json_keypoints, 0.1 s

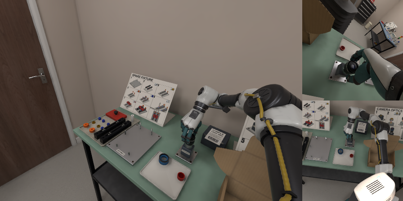R 433 -480 976, 0 0 -100, -21 98 0, 50, tips 14 14 124, 24 79 125, 6 80 125, -10 40 62, -22 40 55. Base. Camera 112 -53 1418, 76 -46 -45, -50 -86 4
{"arm": {"points": [433.2, -480.4, 1095.9, 440.7, -514.7, 975.9, 426.2, -446.3, 975.9], "thumb": [14.1, 14.3, 123.9], "index": [24.0, 78.9, 125.0], "middle": [6.2, 79.5, 125.2], "ring": [-10.0, 40.4, 61.5], "little": [-21.8, 39.9, 55.3]}, "base": [0.0, 0.0, 0.000]}

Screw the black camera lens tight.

{"arm": {"points": [434.2, -480.1, 1095.8, 456.7, -506.6, 975.7, 411.8, -453.1, 975.8], "thumb": [14.3, 13.9, 123.9], "index": [24.0, 79.6, 125.0], "middle": [6.2, 79.6, 125.2], "ring": [-10.0, 40.4, 63.5], "little": [-20.8, 38.9, 59.3]}, "base": [0.0, 0.2, 0.000]}
